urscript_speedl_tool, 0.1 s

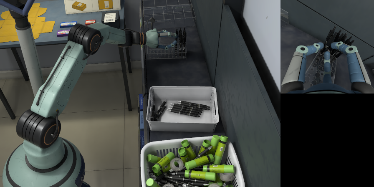R 95 920 1332, 97 18 17, 16 6 -99, 25, tips 0 -20 147, 18 10 147, -17 10 147. Base. Camera 1012, -6 69 72, 100 8 0

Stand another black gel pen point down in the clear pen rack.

speedl(in_tool([0.005, -0.003, -0.031, 0.00, 0.00, 0.00]), a=5)
rq_move(211)
set_thumb([0.000, 0.000, 0.000])
set_index([0.000, 0.000, 0.000])
set_middle([0.000, 0.000, 0.000])
set_base([0.000, 0.000, 0.00])
